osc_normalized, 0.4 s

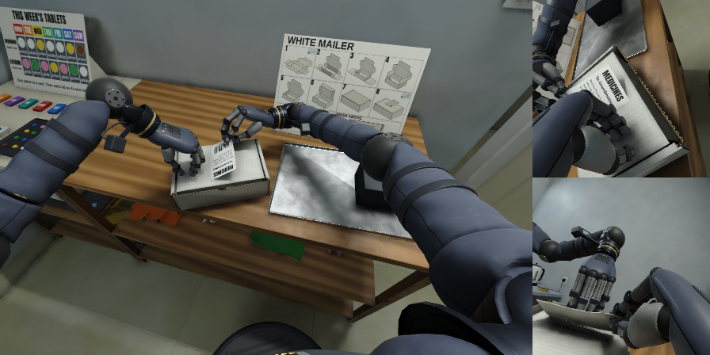R 610 -35 114, -24 83 -50, 13 54 83, 0, tips 16 39 124, 22 48 125, 4 52 125, -12 47 122, -27 49 109. L 546 84 86, 0 9 -100, 5 99 9, 11, tips 15 -34 124, 21 -60 125, 4 -59 125, -13 -60 122, -27 -62 109. Base. Head -14 50. Camera 124 -19 517, 62 -16 -77, -24 -97 0

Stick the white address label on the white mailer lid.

[0.002, -0.035, -0.102, 0.000, 0.000, 0.000, 1.00, 0.000, 0.000, 0.000, 0.000, 0.000, 0.000, 0.000, 0.000, 0.000, 0.000, 0.000, 0.000, 0.000, 0.000, 0.000, 0.000, 0.000, 0.000, 0.000, 0.000, 0.000, 0.74, 0.000, 0.000, 0.000, 0.004, 0.006, -0.004, 0.000, 0.000, 0.000, 0.000, 0.000, 0.000, 0.000, 0.000, 0.000, 0.000, 0.000, 0.000, 0.000, 0.000]
